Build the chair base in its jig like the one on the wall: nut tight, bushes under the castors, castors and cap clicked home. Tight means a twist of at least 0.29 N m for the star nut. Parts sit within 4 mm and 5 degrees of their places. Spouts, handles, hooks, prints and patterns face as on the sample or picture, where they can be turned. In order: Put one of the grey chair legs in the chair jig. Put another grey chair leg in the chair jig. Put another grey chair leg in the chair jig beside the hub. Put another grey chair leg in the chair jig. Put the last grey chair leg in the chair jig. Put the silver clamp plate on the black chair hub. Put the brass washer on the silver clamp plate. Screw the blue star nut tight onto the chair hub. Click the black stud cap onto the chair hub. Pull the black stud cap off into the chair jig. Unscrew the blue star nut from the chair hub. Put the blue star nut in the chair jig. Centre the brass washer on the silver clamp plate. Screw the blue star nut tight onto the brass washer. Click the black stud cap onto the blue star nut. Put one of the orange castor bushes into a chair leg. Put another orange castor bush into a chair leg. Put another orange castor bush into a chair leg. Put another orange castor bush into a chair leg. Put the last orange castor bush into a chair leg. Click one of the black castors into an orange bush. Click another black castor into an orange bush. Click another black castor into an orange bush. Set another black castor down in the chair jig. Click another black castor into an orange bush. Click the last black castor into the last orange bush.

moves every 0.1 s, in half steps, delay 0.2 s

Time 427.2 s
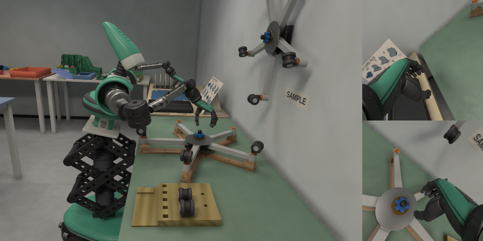C518 R537602560500600501600500509055t515512625i521582626m504582625r487582622l472584610e461573486 L499598722499600499400499493054t515488624i521418625m504418626r488418621l473416610e396564730

B499523546
B500516531
B500508516
hold
hold
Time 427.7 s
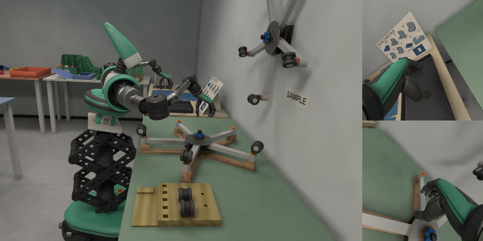C518 R539602596500600500597500526055t515512625i521582626m504582625r487582622l472584610e479573513 L474598749500600498403500476054t515488624i521419625m504418626r488418621l473416610e368564741

hold
hold
hold
R497492488500504500500
R495488468500510500500
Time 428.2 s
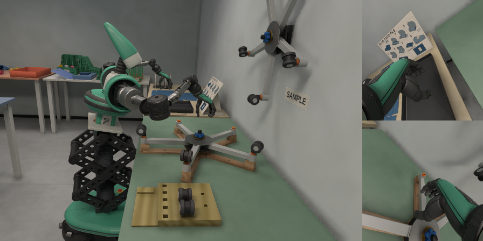C518 R539602596500600501596500526055t515512625i521582626m504582625r487582622l472584610e479573515 L474597749500600499403499476054t515488624i521419625m504418626r488418621l473416610e367565741

R489486434499518498500
R484490409497526497500
R479492392497534497500
R479496387497536497500
R479498385498536499500
